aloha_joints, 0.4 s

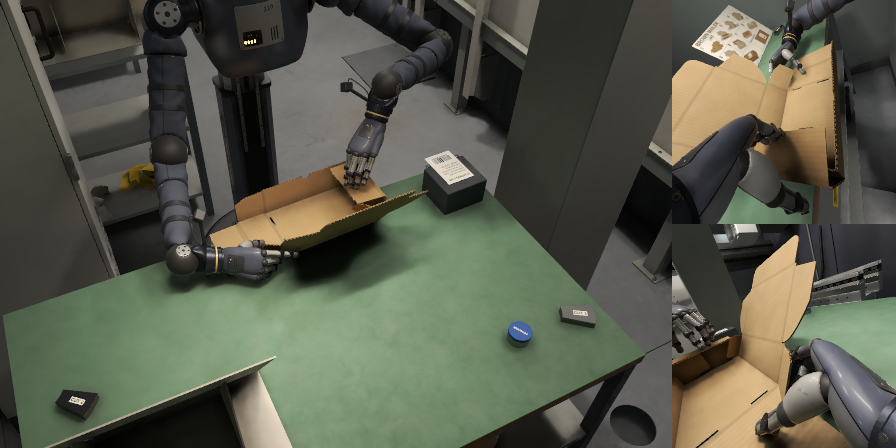R joints 36 17 -1 45 92 -84 -38, 587 -166 25, -31 82 -48, 84 48 27, 65, tips 20 -7 124, 15 102 125, 6 43 74, -9 40 66, -21 39 59. L joints 50 46 -58 114 63 -63 3, 484 101 93, 1 -1 -100, -56 83 -2, 91, tips 15 8 124, 21 -98 127, 3 -100 125, -12 -101 122, -28 -101 104. Torso joints 762. Base. Camera 1567 -478 1150, -63 30 -71, 43 90 0
[0.869, 0.795, -1.018, 1.994, 1.106, -1.104, 0.053, 0.95, 0.015, 0.008, 0.124, 0.021, -0.098, 0.127, 0.003, -0.100, 0.125, -0.012, -0.101, 0.122, -0.028, -0.101, 0.104, 0.624, 0.289, -0.020, 0.790, 1.611, -1.470, -0.660, 0.68, 0.020, -0.007, 0.124, 0.015, 0.102, 0.125, 0.006, 0.043, 0.074, -0.009, 0.040, 0.066, -0.021, 0.039, 0.059, 0.762, 0.000, 0.000, 0.000]

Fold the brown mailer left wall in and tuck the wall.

[0.779, 0.857, -0.973, 1.901, 1.375, -0.868, -0.421, 0.61, 0.016, -0.022, 0.125, 0.021, -0.090, 0.128, 0.004, -0.091, 0.125, -0.012, -0.096, 0.122, -0.028, -0.097, 0.106, 0.631, 0.282, -0.016, 0.753, 1.614, -1.469, -0.713, 0.63, 0.006, -0.003, 0.123, 0.015, 0.102, 0.125, 0.006, 0.043, 0.074, -0.009, 0.040, 0.066, -0.021, 0.039, 0.060, 0.761, 0.000, 0.000, 0.000]
